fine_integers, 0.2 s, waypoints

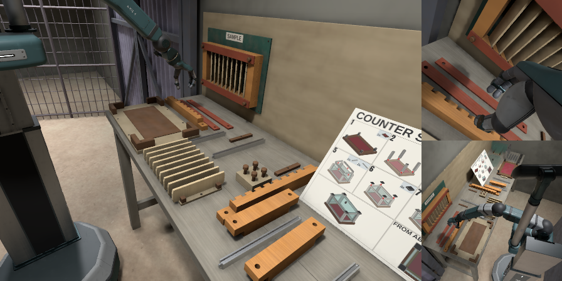R 69 736 133, -6 1 -100, 12 99 0, 46, tips 15 16 124, 21 77 125, 4 77 125. Base. Camera 1029 98 482, -66 57 -49, 63 77 3
6872,73627,13334,-1847,-30756,-82,4570,1522,1639,12385,2107,7717,12500,418,7701,12485,0,0,0

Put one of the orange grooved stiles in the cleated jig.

6951,73630,13326,-1875,-30763,-83,4595,1535,1615,12386,2103,7723,12497,418,7631,12496,-914,0,-11
